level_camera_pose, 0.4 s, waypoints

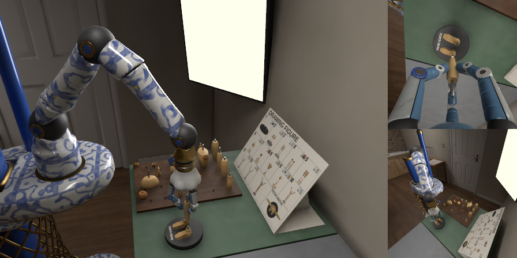R -36 681 724, 0 100 0, 100 0 1, 19, tips 0 -16 146, 14 8 146, -17 10 146. Base. Camera 828, -1 49 87, 100 2 0
R491670431500600500600500501019t500500500i500500500m500500500 B500500500

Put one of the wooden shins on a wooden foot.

R491672431502600496600498501004t500510496i489492494m511493495
